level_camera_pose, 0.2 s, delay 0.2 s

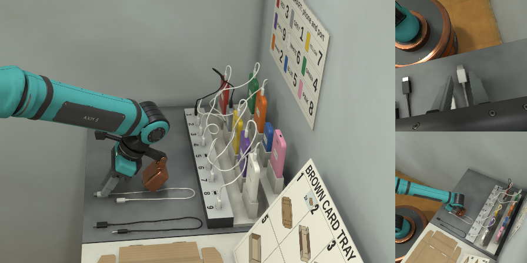R -205 948 1136, -50 86 -7, -13 0 99, 29. Base. Camera 976, 2 56 83, 100 -3 0
R449737534450586493487500599029 B500500500

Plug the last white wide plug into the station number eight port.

R448740534450586493487500599029
